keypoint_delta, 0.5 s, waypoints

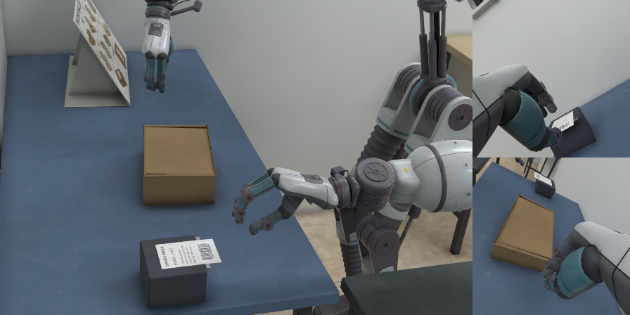R -161 717 1666, 1 100 1, -14 1 -99, 0, tips 21 50 153, 30 65 154, 6 63 154. L 70 749 1104, -71 68 -19, 66 73 18, 30, tips 21 -33 153, 29 -83 154, 6 -84 154. Base. Camera 877, 3 49 87, 100 -6 0

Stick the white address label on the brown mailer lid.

R499501500501500501501500501t500502499i499497499m500499500 L497560492472477489481459491t500501500m500500501 B500500500
